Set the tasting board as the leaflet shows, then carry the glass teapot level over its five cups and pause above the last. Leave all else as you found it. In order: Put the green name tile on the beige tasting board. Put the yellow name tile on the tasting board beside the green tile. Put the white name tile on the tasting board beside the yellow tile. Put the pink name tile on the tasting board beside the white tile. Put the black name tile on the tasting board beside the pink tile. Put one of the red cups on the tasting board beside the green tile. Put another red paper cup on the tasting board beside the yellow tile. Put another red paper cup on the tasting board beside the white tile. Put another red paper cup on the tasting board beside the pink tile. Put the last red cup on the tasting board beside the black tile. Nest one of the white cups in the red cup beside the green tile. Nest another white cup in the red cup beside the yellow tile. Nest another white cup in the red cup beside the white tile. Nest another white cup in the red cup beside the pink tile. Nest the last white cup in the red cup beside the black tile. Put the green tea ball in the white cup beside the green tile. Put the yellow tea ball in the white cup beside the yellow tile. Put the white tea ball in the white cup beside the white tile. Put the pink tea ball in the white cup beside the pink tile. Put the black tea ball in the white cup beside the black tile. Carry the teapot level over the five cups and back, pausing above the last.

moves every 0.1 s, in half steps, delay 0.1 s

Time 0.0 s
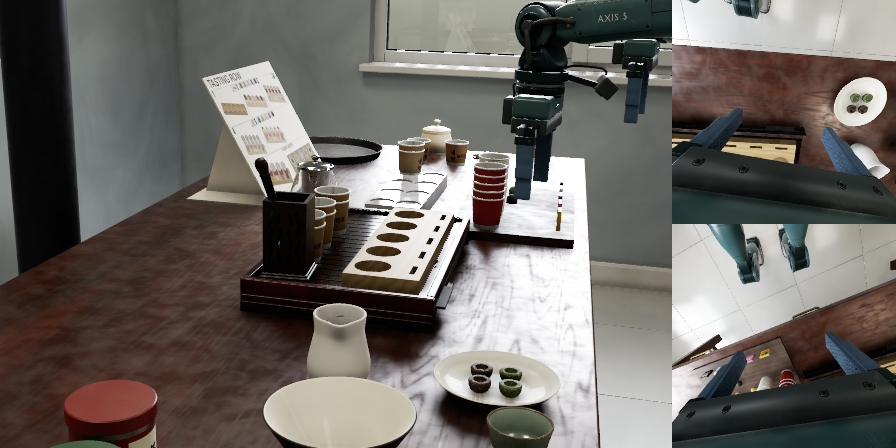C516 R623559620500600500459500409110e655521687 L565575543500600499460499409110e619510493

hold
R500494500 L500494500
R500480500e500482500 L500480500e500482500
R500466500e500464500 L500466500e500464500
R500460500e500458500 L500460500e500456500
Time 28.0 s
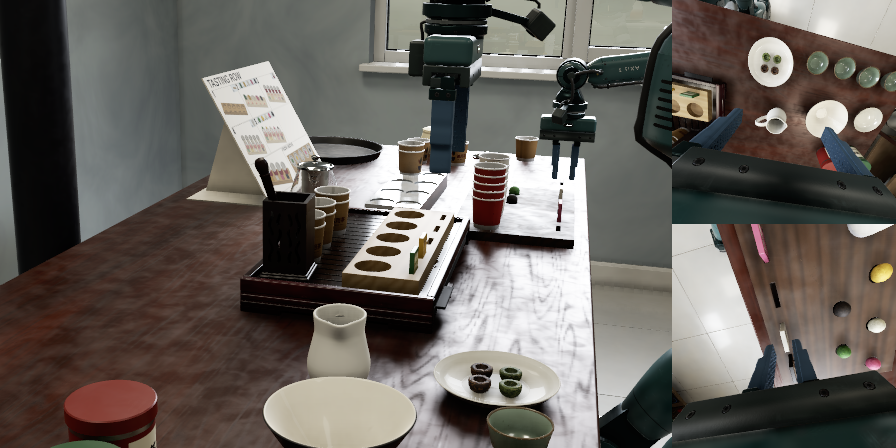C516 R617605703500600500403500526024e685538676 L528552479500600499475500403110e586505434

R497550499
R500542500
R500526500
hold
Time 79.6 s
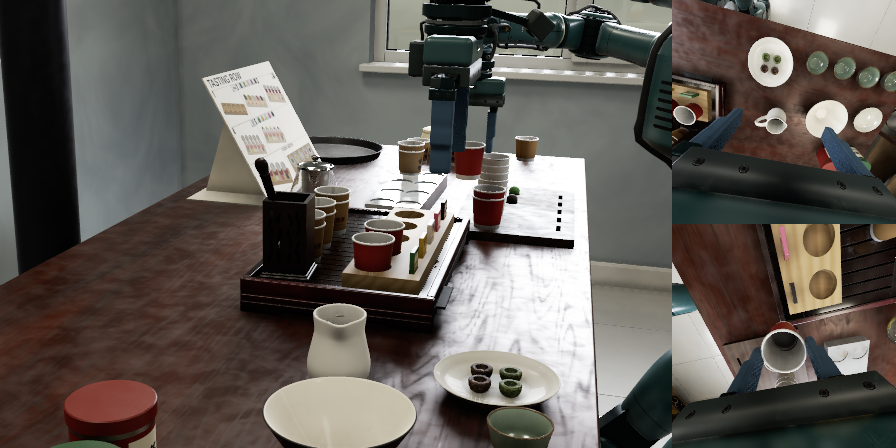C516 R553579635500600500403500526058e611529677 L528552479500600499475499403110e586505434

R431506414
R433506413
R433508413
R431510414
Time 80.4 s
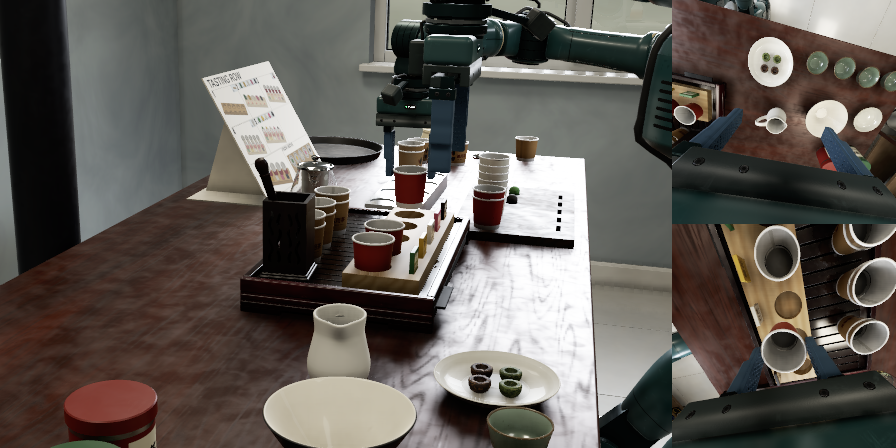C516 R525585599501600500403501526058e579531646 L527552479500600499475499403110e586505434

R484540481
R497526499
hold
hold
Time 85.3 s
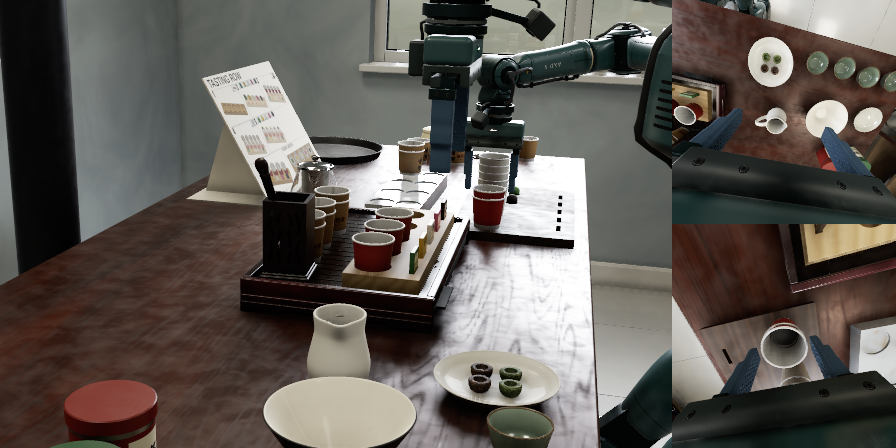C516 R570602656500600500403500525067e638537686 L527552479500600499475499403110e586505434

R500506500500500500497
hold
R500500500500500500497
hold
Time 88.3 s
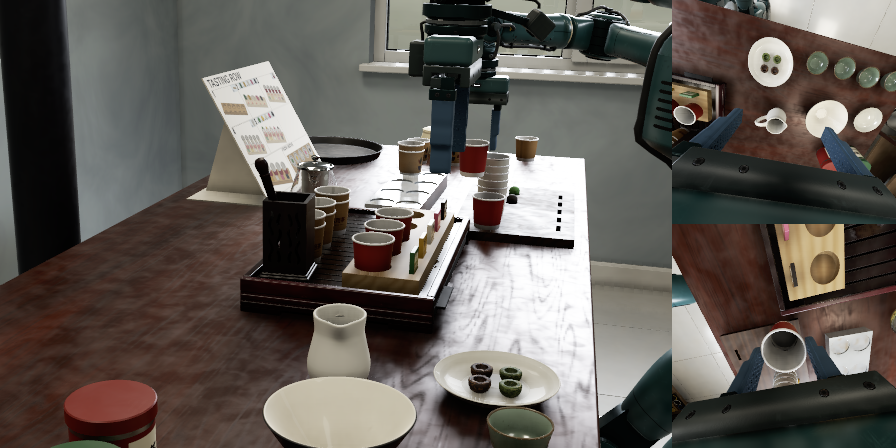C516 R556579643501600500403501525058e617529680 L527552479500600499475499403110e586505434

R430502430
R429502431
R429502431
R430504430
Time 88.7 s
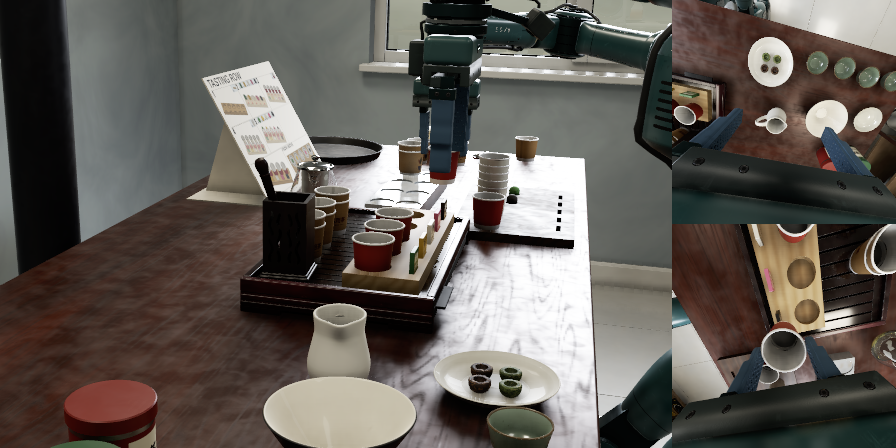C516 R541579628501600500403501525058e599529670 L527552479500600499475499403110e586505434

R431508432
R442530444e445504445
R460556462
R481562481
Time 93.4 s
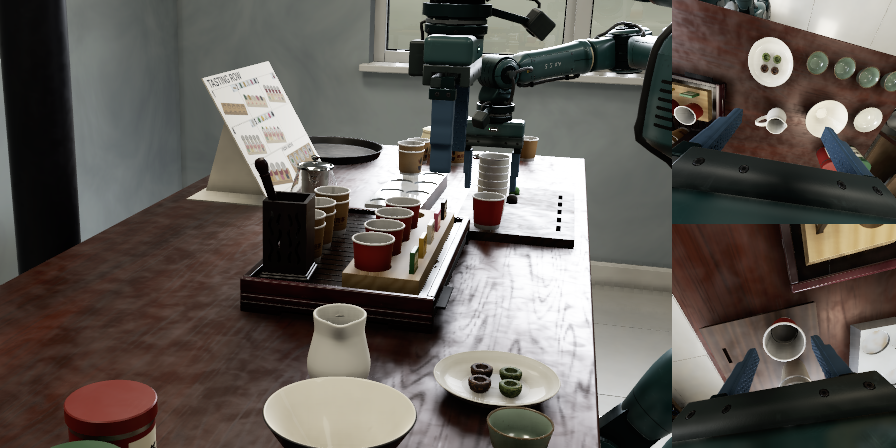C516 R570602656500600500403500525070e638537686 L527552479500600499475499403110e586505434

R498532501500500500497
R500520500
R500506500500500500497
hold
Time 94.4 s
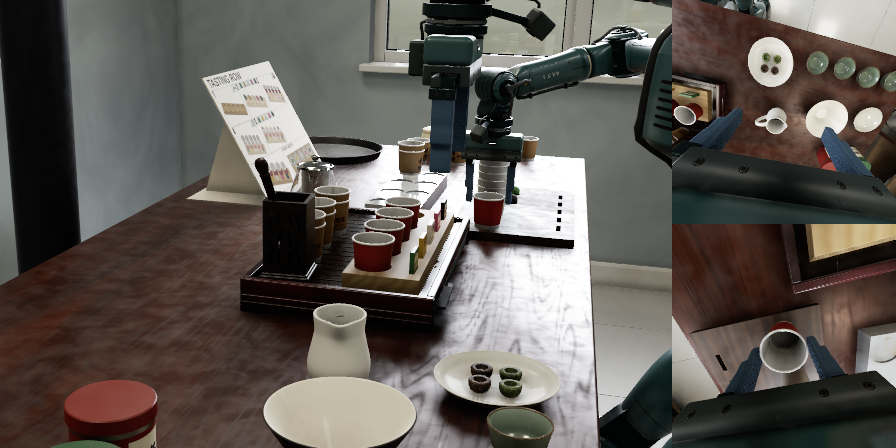C516 R570607656500600500403500525061e638538686 L527552479500600499475499403110e586505434

R500500500500500500508
hold
R500500500500500500508
hold
hold
hold
hold
hold
R500500500500500500508
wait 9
R500498500
R500482500
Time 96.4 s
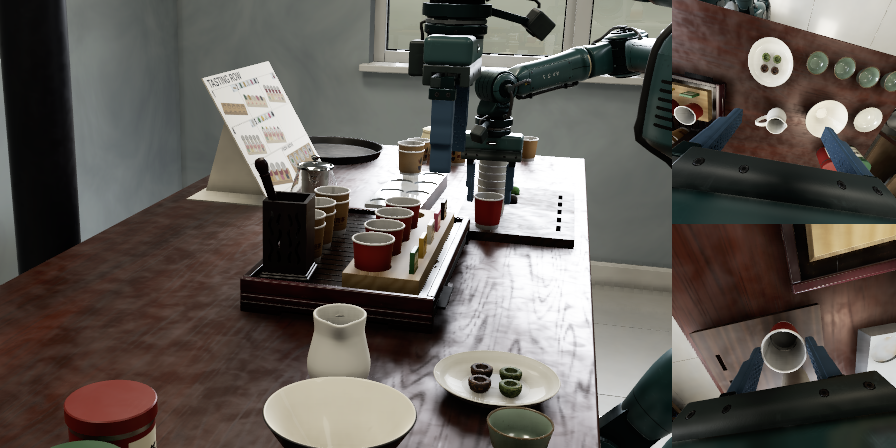C516 R570607656500600500403500525058e638538686 L527552479500600499475499403110e586505434

R500460500
R500434500
R497416499
R480410488
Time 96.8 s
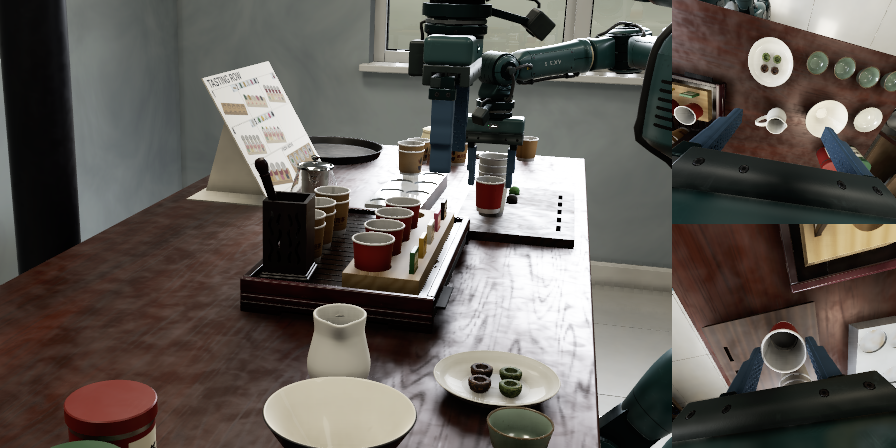C516 R570594656500600500403500525058e639535686 L527552479500600499475499403110e586505434

R458418475e452474493
R432446461e423472486
R415476449500502500500
R407492442
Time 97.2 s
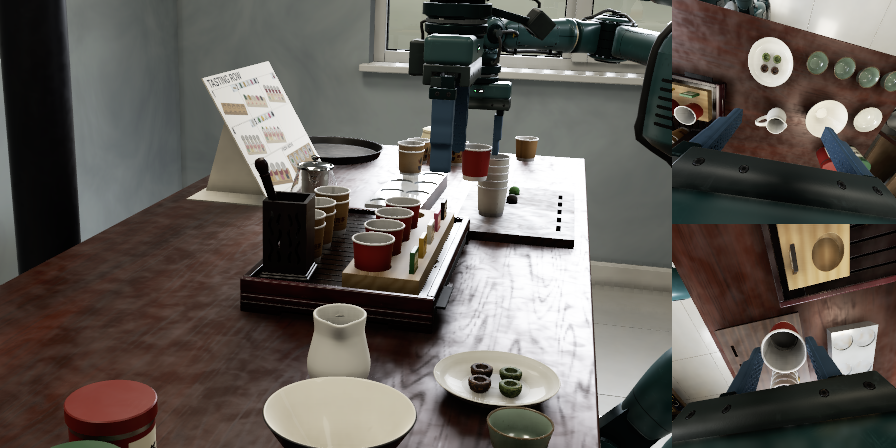C516 R557581648501600500403501525058e623530683 L528552479500600499475499403110e586505434

R406494440
R406494440501500502500
R410502443
R427530454
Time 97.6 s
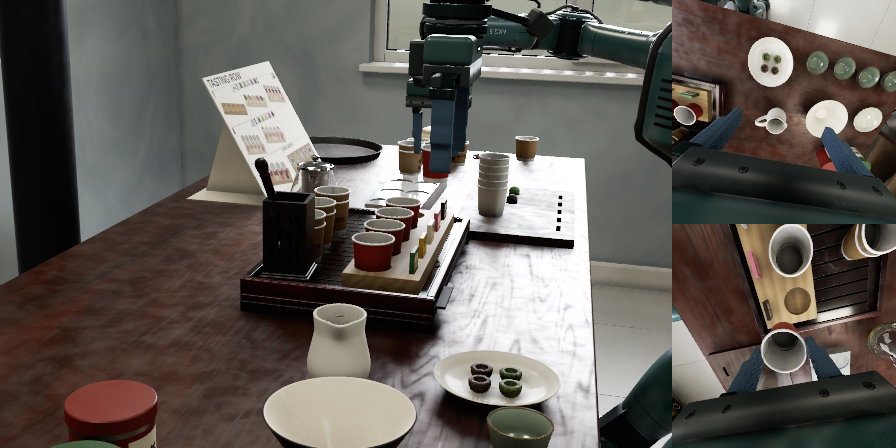C516 R537580636501600500403501526058e602529672 L527552479500600499475499403110e586505434

R448558468
R474560484
R491544496
R501522502
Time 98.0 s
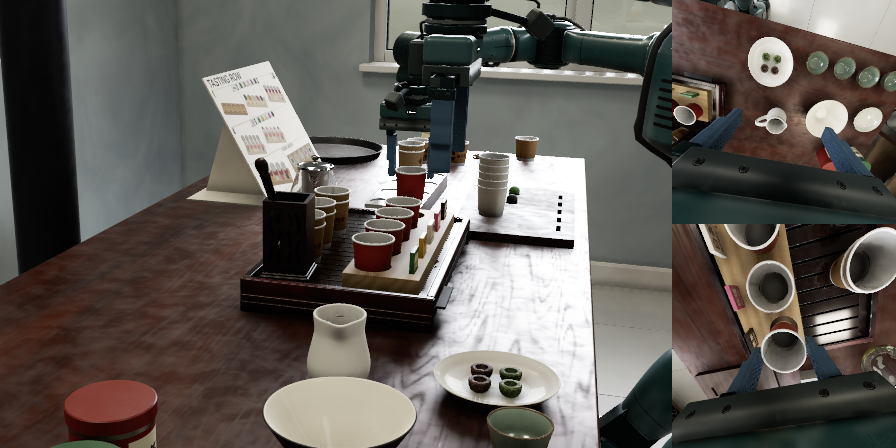C516 R530591631500600500403500526058e596534667 L527552479500600499475499403110e586505434

hold
hold
R500500500
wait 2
R500516500
R500532500
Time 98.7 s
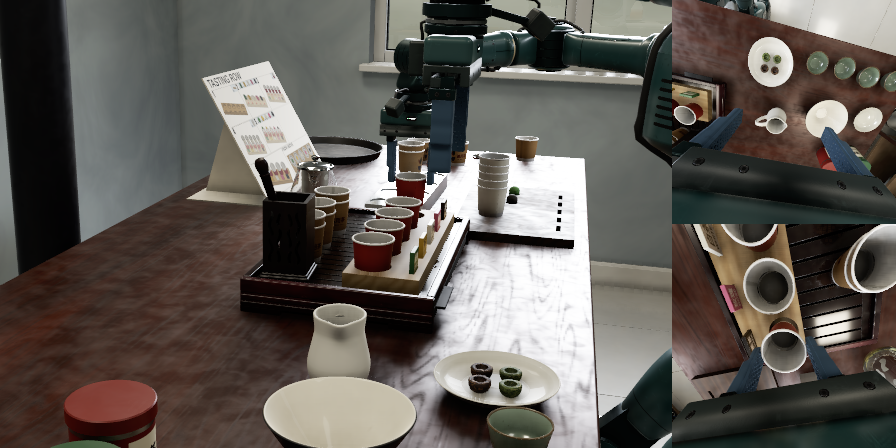C516 R530592631500600500403500526058e596535668 L527552479500600499475499403110e586505434

R500536500e497510499
R500528500e500504500
R500516500
hold
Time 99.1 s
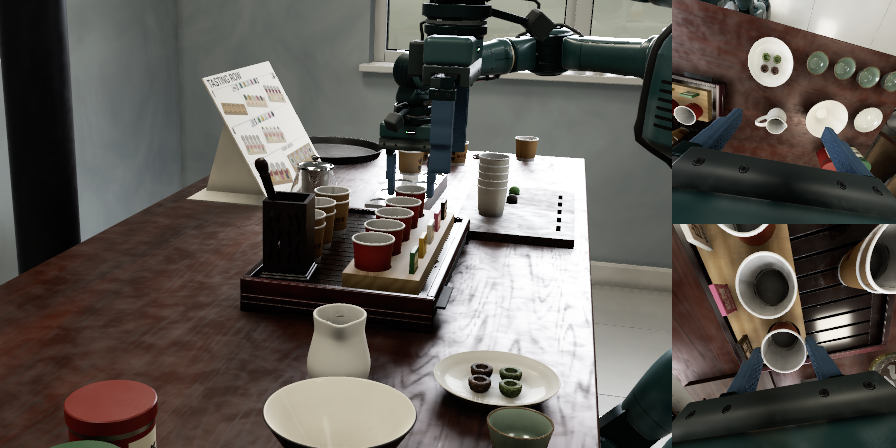C516 R530599631500600500403500526058e596536667 L527552479500600499475500403110e586505434

hold
hold
R502500499500500500515
hold
R500500500
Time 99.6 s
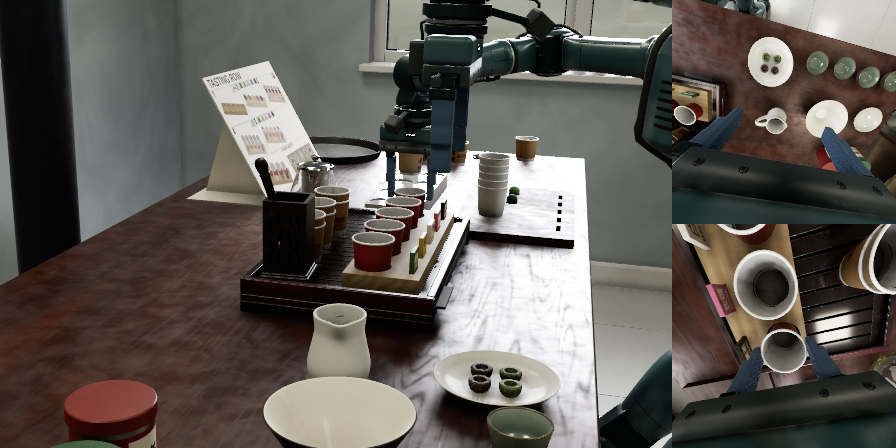C516 R531599631500600500403500526067e596536668 L527552479500600499475499403110e586505434

hold
hold
R500500500
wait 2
R500484500
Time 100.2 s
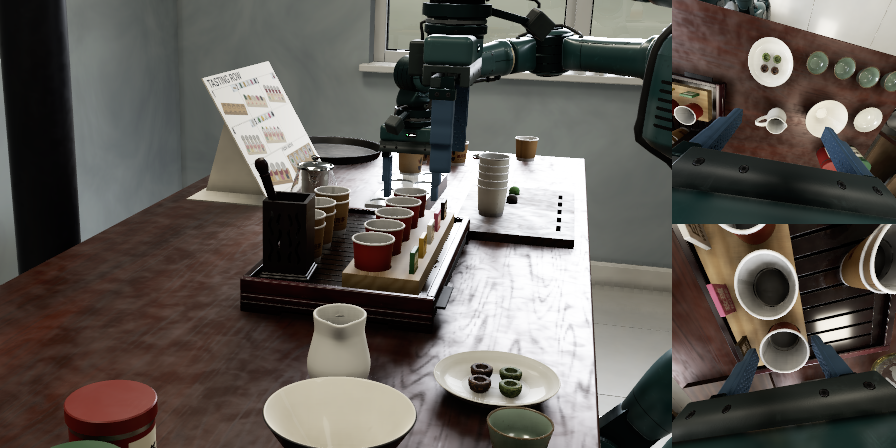C516 R531599631500600500403500526073e596536668 L527552479500600499475499403110e586505434

R505466504
R525454527
R548452554
R565454570
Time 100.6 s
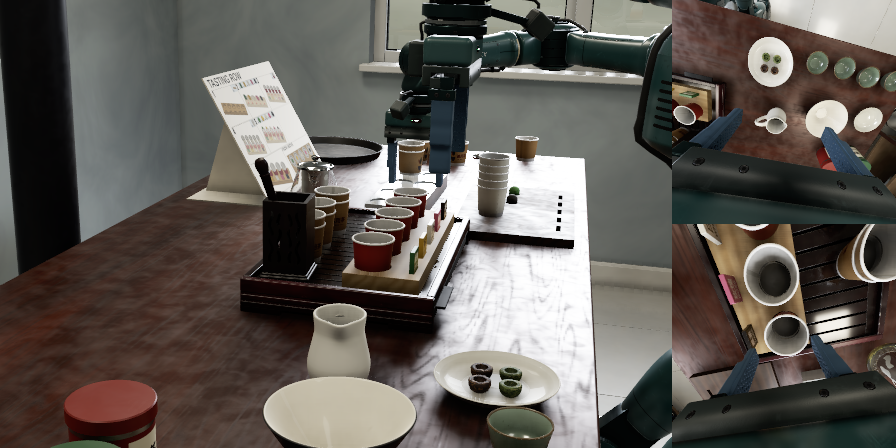C516 R536591637500600500403500526073e602533672 L527552479500600499475500403110e586505434

R570458574
R571464576
R572466578
R573468577
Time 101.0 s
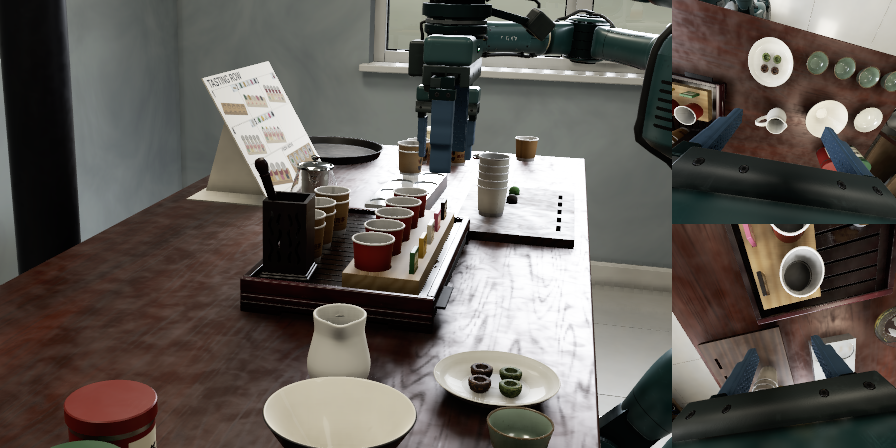C516 R551582653499600500403499526073e621531682 L527552479501600499475500403110e586505434

R574468579
R574476579
R572486580
R568506575
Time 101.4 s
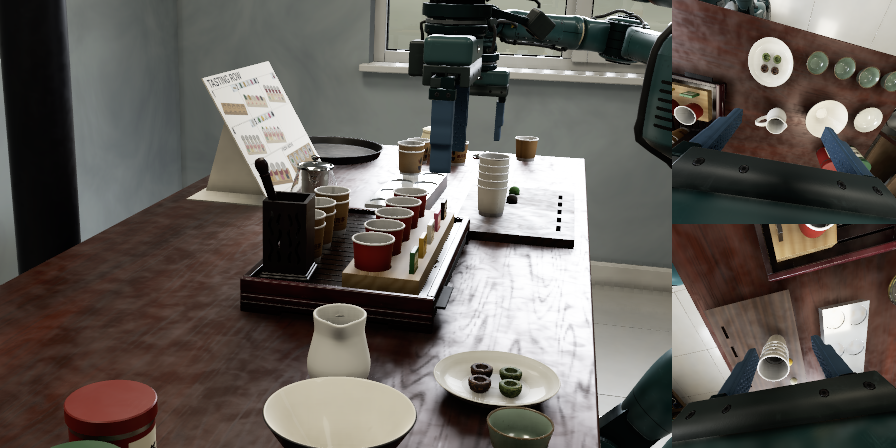C516 R567577670499600500403499526073e640532686 L527552479500600499475500403110e586505434

R561526565
R539536541
R514534515
R501522502
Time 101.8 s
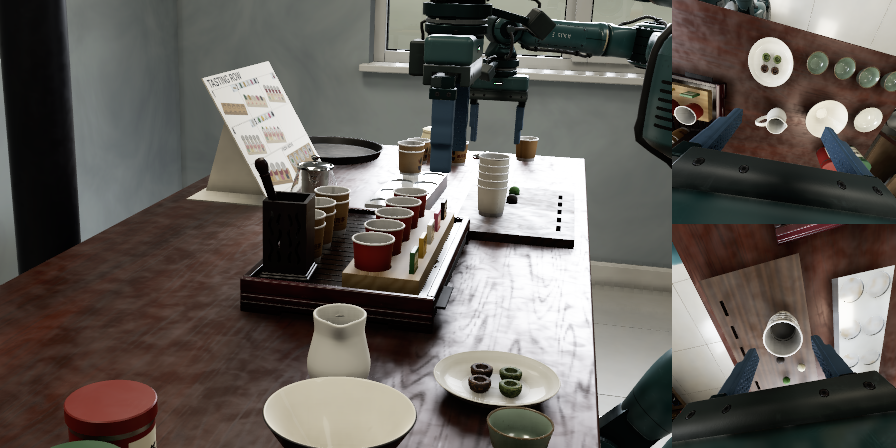C516 R576583679500600500403500526073e650535686 L528552479500600499475500403110e586505434

R499508498
hold
hold
hold
R500516500
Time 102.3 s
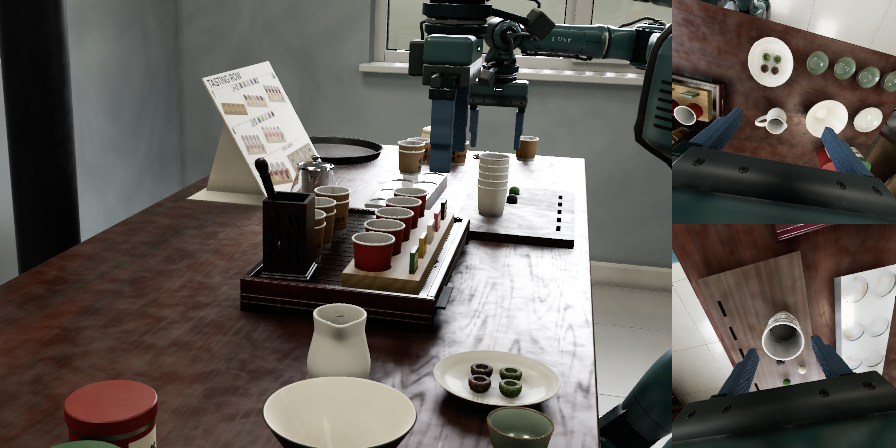C516 R576584679500600500403500526073e650535686 L527552479500600499475499403110e586505434

R502532499500500500497
R503538501
R503532501
R502520499500500500497
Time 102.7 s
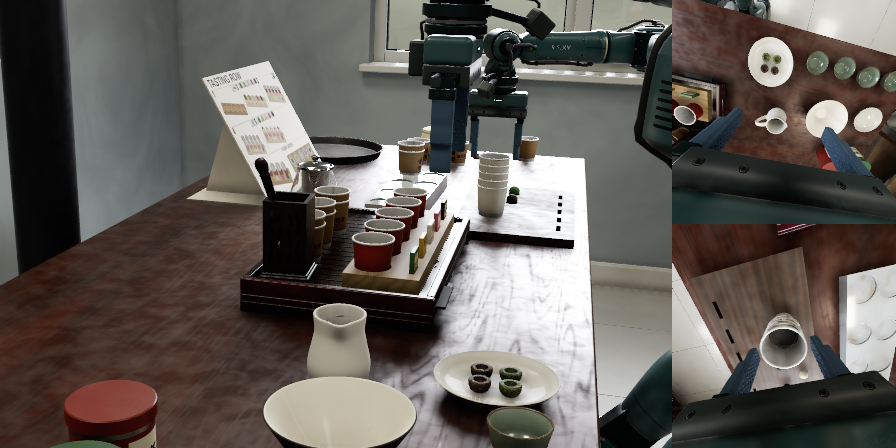C516 R576591679500600500403500526070e651536686 L527552479500600499475499403110e586505434

hold
R500500500500500500497
hold
R500500500500500500497
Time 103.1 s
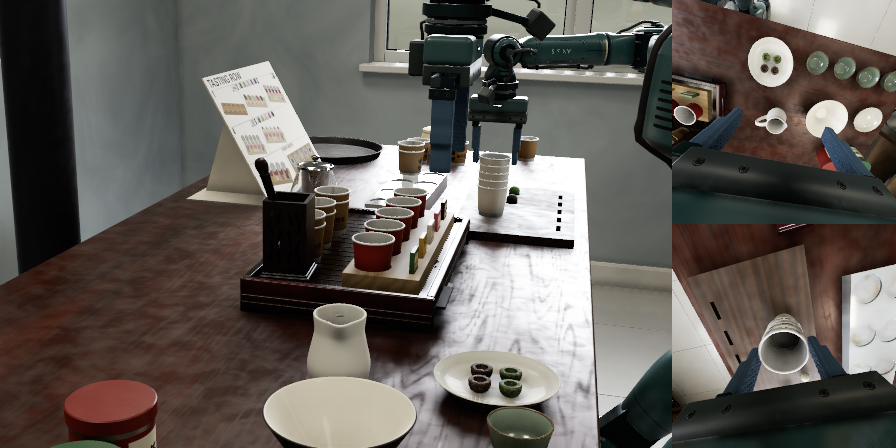C516 R576592679500600500403500526064e651536686 L527552479500600499475499403110e586505434

hold
hold
R500500500
R500500500500500500497
R500500500500500500496
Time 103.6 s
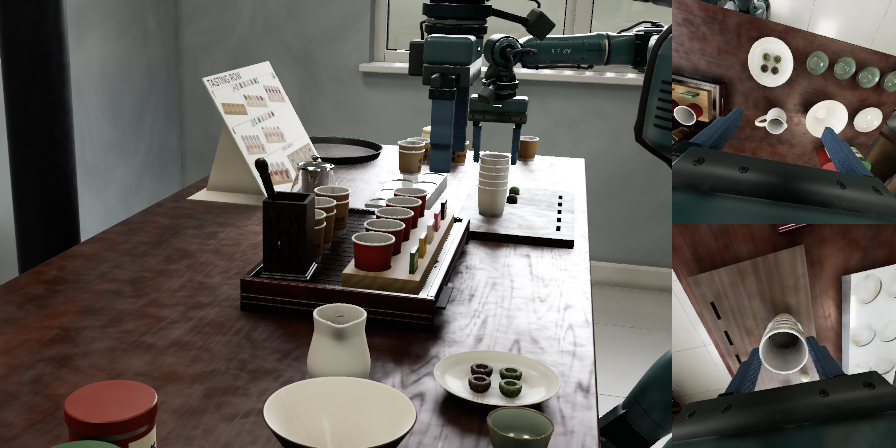C516 R576592679500600500403500526061e651536686 L527552479500600499475499403110e586505434

hold
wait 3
R500500500500500500497
R500500500500500500496
R500500500500500500508
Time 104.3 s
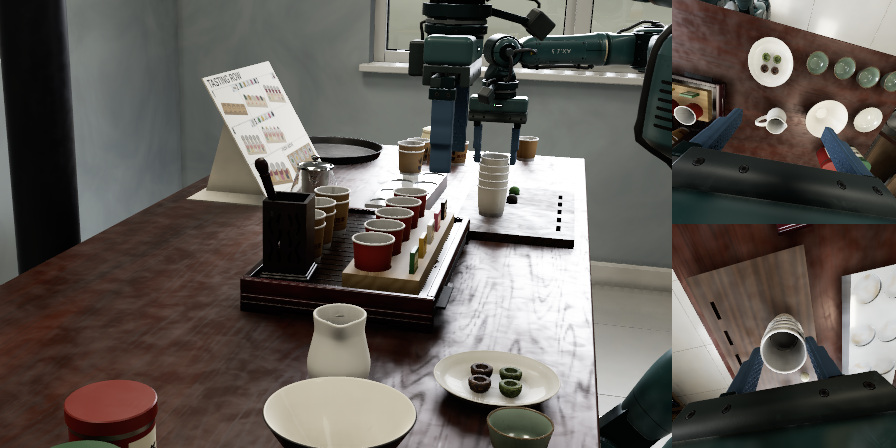C516 R576592679500600500403500526058e651536686 L527552479500600499475499403110e586505434

hold
R500500500500500500508
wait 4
R498482501
R498460501
R500432500
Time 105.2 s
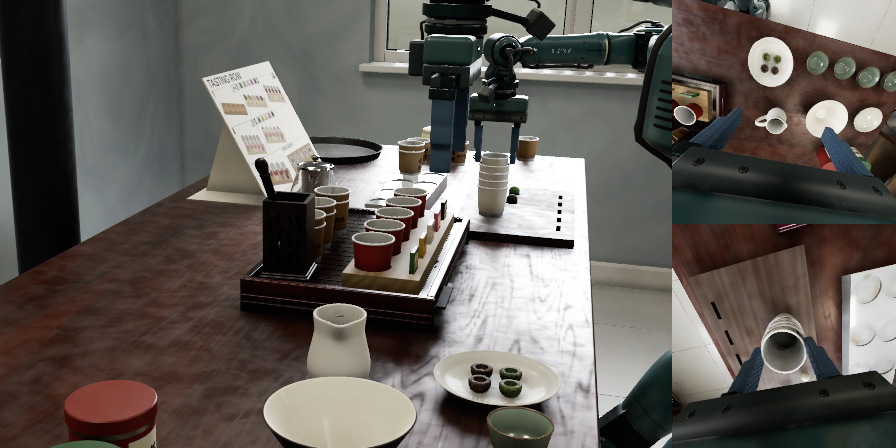C516 R576590679500600500403500526056e651535686 L527552479500600499475499403110e586505434

R496418493e490484498
R481428463e470478499
R463448432
R452468410
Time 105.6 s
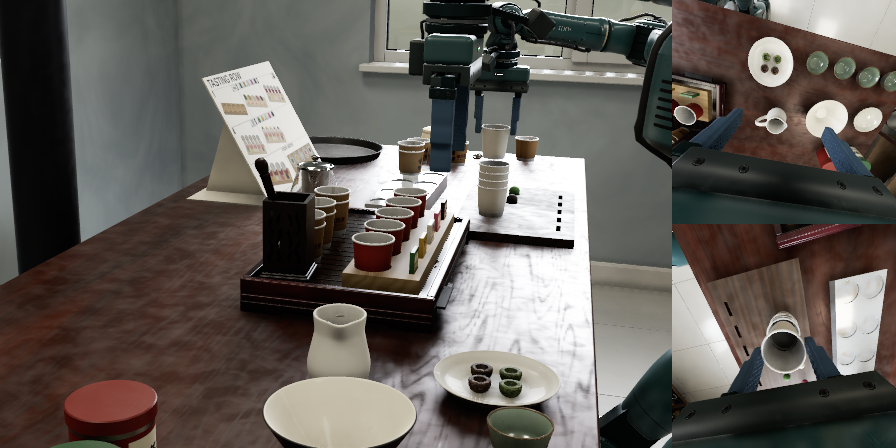C516 R573575674500600500403500526056e644531686 L528552479500600499475499403110e586505434

R449482405
R450494402
R450498402
R448500403e418482477
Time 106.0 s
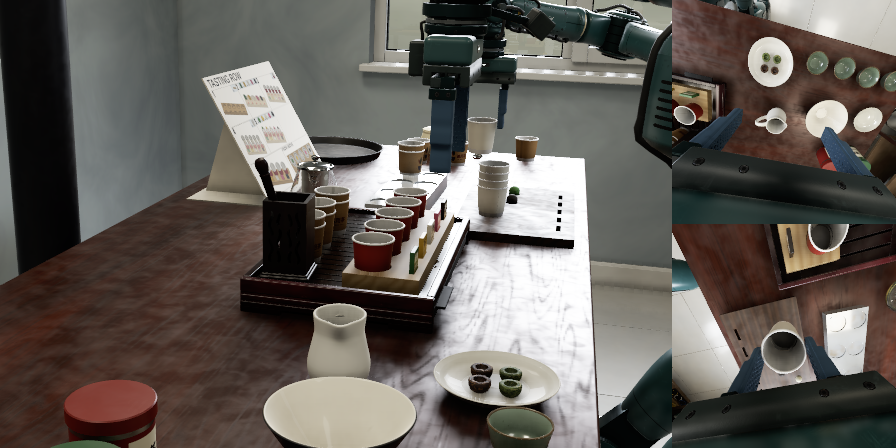C516 R563571654501600501403500526056e627529683 L527552479500600499475499403110e586505434

R448502403e417480471
R450500402
R450500402
R448500403
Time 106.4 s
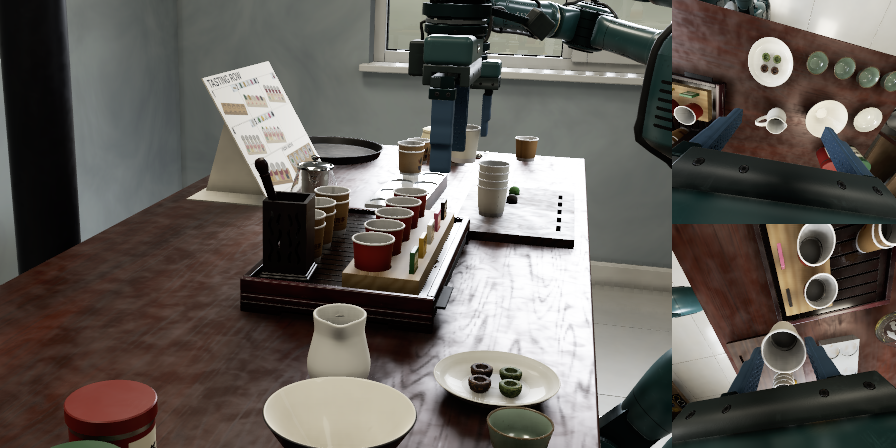C516 R551571633501600500403501526056e609525676 L527552479500600499475499403110e586505434

R448500403
R448502403
R449502405e430488435
R449500405
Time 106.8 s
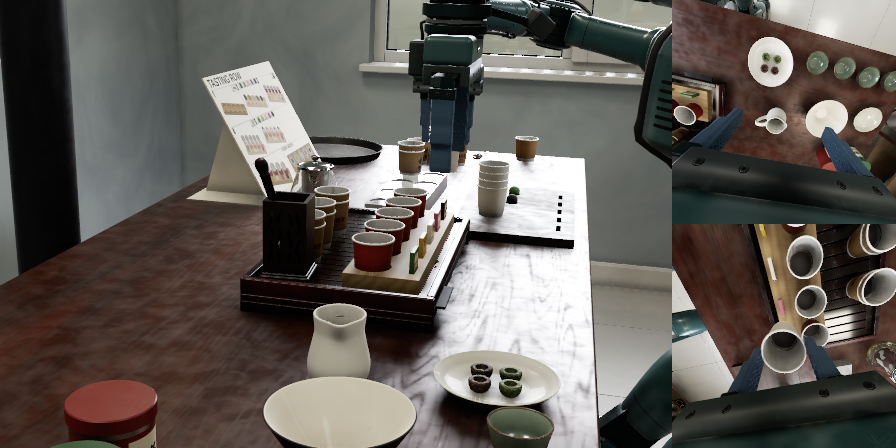C516 R540571612501600500403501526056e591523662 L527552479500600499475499403110e586505434

R448500403
R450500402
R448500403
R448500403499500503500
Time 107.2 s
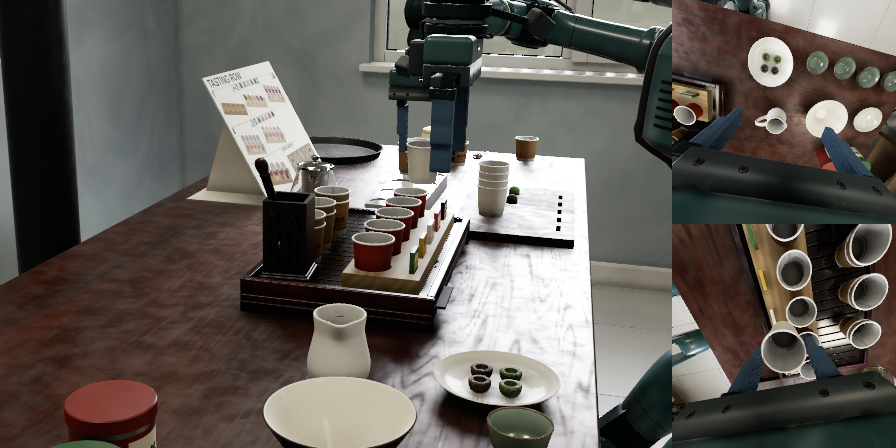C516 R529571591501600500403501526057e578522643 L527552479500600499475499403110e586505434

R448502403
R449506405
R449514405
R452526410
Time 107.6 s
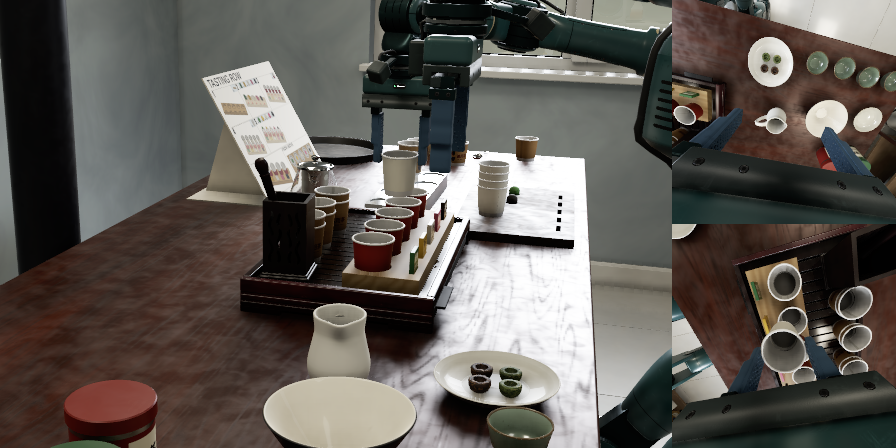C516 R519572570501600500403501526056e570524620 L527552479500600499475499403110e586505434

R458536423
R473540456
R488536486
R496522502
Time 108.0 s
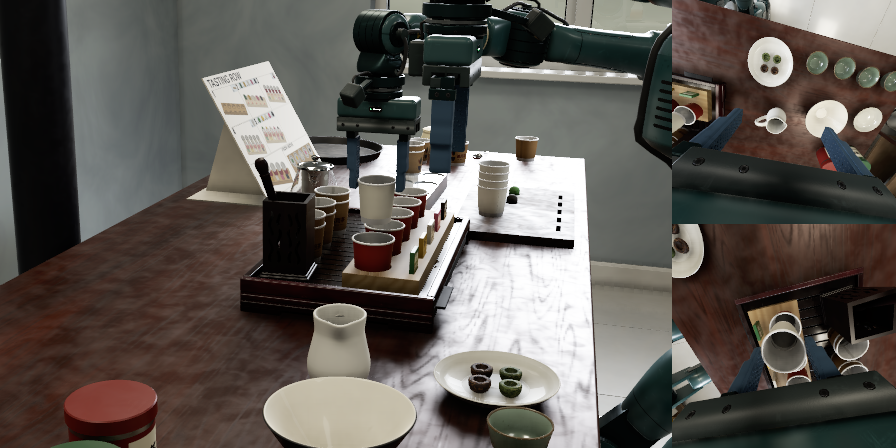C516 R512580557501600500403501526056e569528605 L527552479500600499475499403110e586505434

hold
R501500502
hold
hold
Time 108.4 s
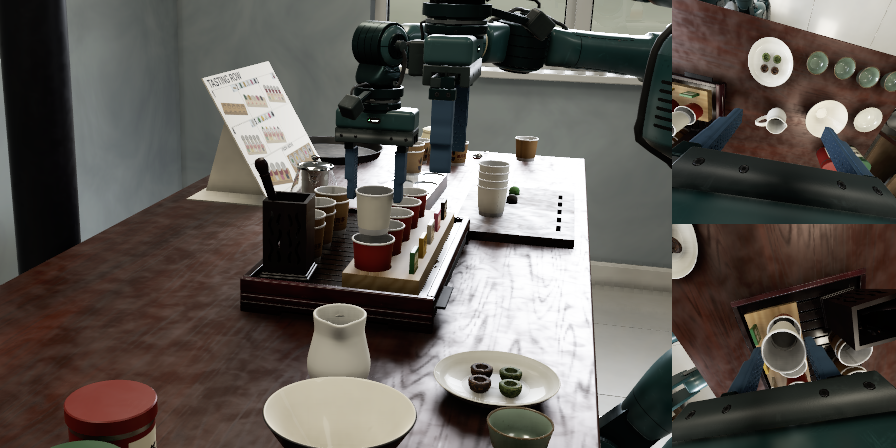C516 R511581557500600500403500526056e569529605 L527552479500600499475499403110e586505434

hold
R500518500
R501540502
R503554501
R503554501
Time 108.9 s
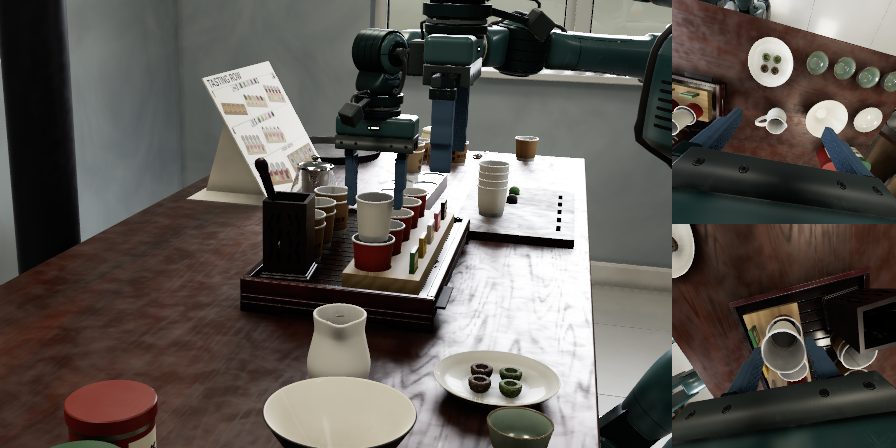C516 R512587557500600500403500526056e569532606 L527552479500600499475499403110e586505434

R503544501
R500530500
R500516500
hold
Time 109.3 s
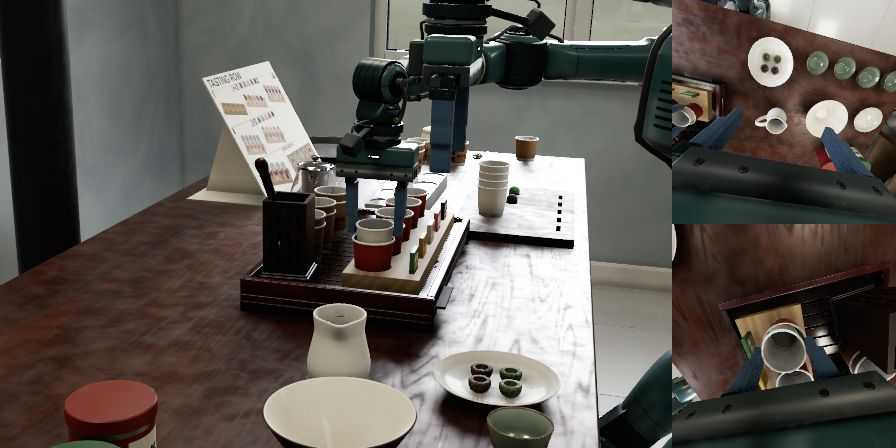C516 R512595557500600500403500526056e569536606 L527552479500600499475499403110e586505434

hold
hold
R500500500500500500516
hold
hold
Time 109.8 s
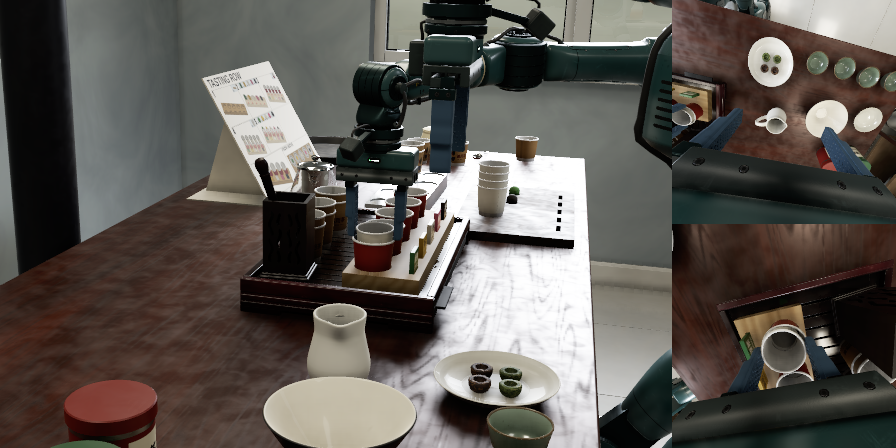C516 R512596557500600500403500526062e569536606 L527552479500600499475499403110e586505434

hold
hold
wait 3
R500484500
R503466505
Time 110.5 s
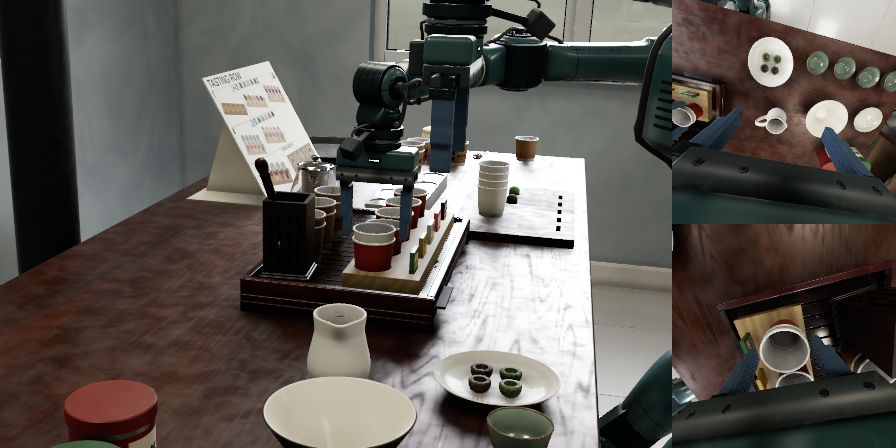C516 R512595557500600500403500526072e569535606 L527552479500600499475499403110e586505434

R517456534
R532458567
R544466590
R551476595
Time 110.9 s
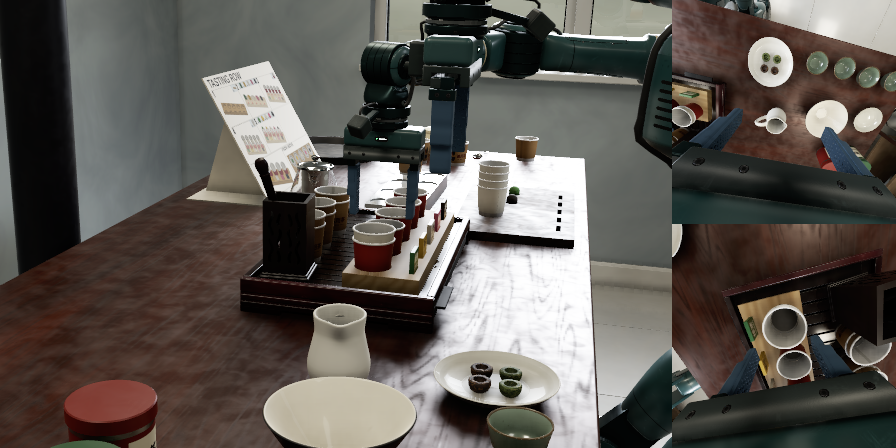C516 R516587567499600500403500526072e570530623 L527552479500600499475500403110e586505434

R554486596
R553492599
R553494599
R553494599
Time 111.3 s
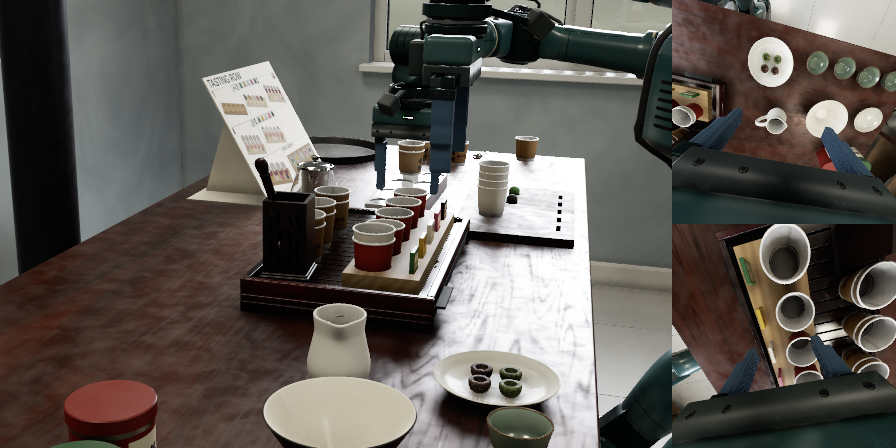C516 R528584587499600500403499526072e579528646 L527552479500600499475500403110e586505434

R553494599e561490588
R551494600
R551494600
R553496599
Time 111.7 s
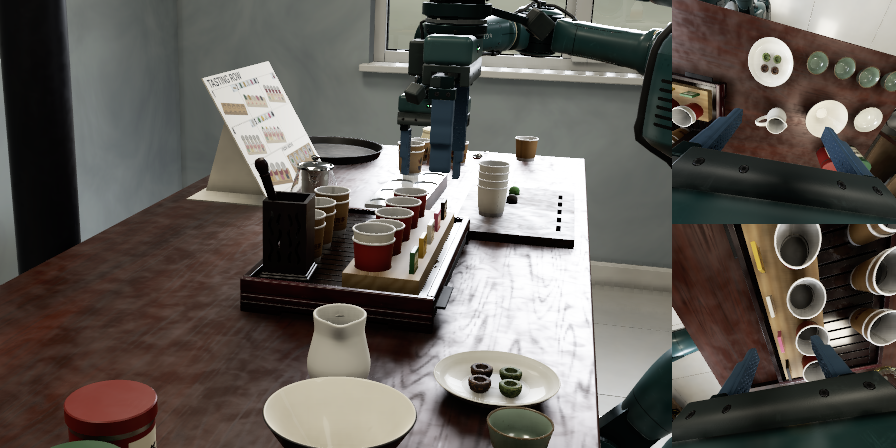C516 R539582608499600500403499526072e593527664 L527552479500600499475500403110e586505434

R552494597
R552494597
R550494598
R550494598
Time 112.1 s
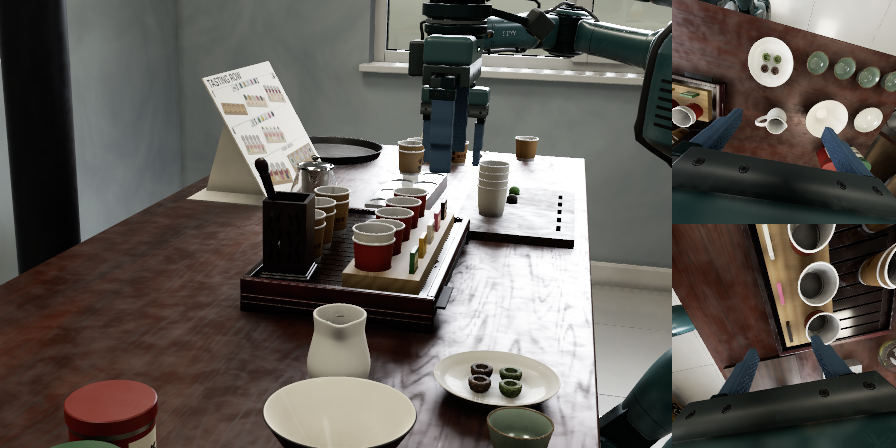C516 R550581629499600500403499526072e611528677 L527552479500600499475500403110e586505434

R552494597
R552494597
R550494598
R550494598
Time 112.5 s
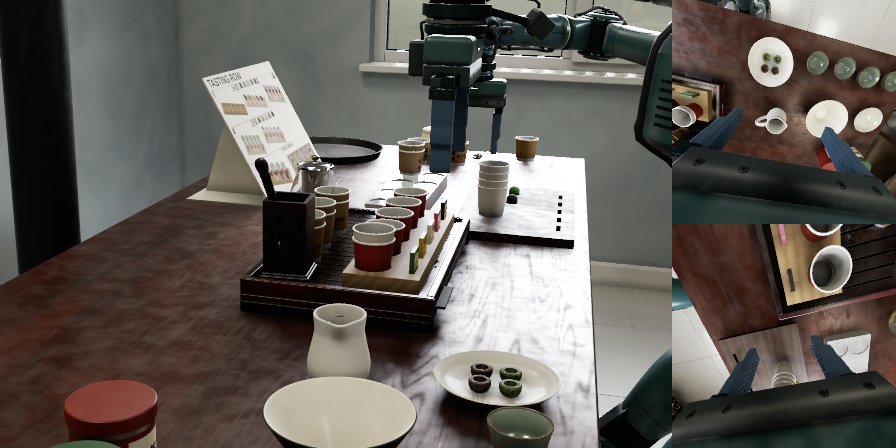C516 R561580650499600500403499526072e630531684 L527552479500600499475500403110e586505434

R551500595
R551510595
R547524591
R540536578
